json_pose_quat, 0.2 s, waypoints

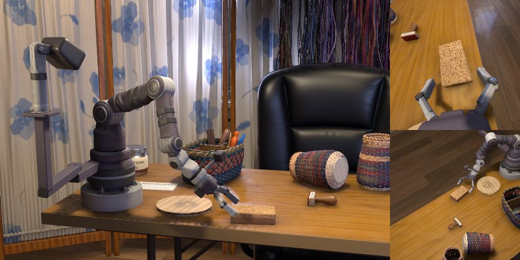R 363 -60 782, 76 11 -64, 14 -99 0, 86. Camera 599 -1331 1216, -26 95 -18, 97 26 -1
{"arm": {"position": [0.363, -0.060, 0.782], "rotation": [0.030, -0.904, -0.062, -0.423], "gripper": 0.086}}

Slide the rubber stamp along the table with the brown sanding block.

{"arm": {"position": [0.367, -0.060, 0.770], "rotation": [0.029, -0.904, -0.062, -0.422]}}
